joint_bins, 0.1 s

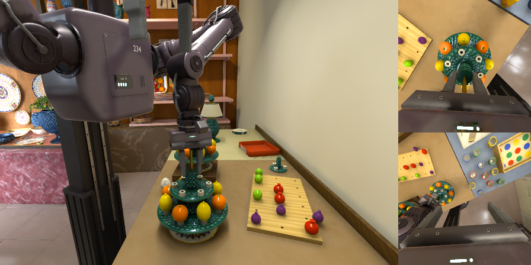R joints -13 146 44 113 -79 56 149, 393 -206 1352, 0 0 -100, 0 -100 0, 110. L joints 113 6 -118 119 -57 8 150, 326 -5 1045, 0 0 -100, -76 -65 0, 36. Torso joints 869. Base. Camera 562 -474 1290, -39 89 -25, 92 40 -2

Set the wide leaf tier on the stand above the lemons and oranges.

128 128 128 128 128 128 128 255 128 128 128 128 128 128 128 115 128 128 128 128
